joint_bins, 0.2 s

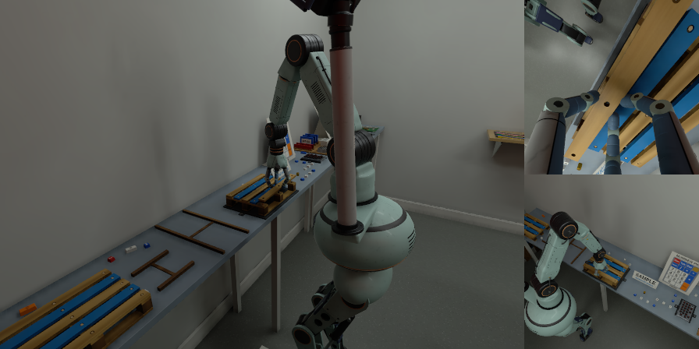R joints 19 23 130 5 22 -25, 330 -121 887, -2 0 -100, 100 2 -2, 31, tips 0 -28 147, 17 13 144, -16 13 144. Torso joints 291. Base. Camera -295 964 1433, 51 -78 -37, -84 -54 -2

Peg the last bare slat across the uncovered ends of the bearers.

127 129 127 125 130 134 28 128 128 128 128 128 128 128 128 128 128 128 128 128
